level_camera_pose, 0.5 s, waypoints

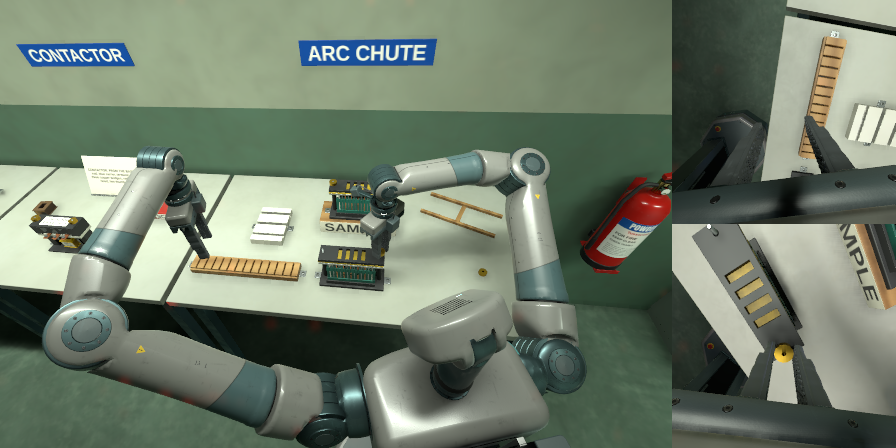R 90 765 600, 1 100 0, 71 0 70, 26. L -382 646 548, 0 100 0, -17 0 98, 60. Base. Camera 923, -4 73 68, 100 6 0
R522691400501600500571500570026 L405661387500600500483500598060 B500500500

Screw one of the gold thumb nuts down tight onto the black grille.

R522694400500600500571500570018
